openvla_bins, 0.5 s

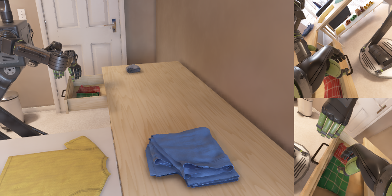R -516 -134 1782, 2 91 41, -14 -40 90, 33, tips 15 23 125, 21 71 125, 4 71 125, -12 71 122, -28 73 109. L -653 -160 1841, 1 91 41, -25 -39 89, 32, tips 15 -23 124, 21 -70 126, 4 -70 125, -12 -71 122, -28 -72 109. Base. Camera 1423, -2 -91 -41

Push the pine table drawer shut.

129 128 129 128 128 128 88 128 128 128 128 128 128 128 128 128 128 128 128 128 128 128 130 128 129 128 128 128 85 128 128 128 128 128 128 128 128 128 128 128 128 128 128 128 95 128 128
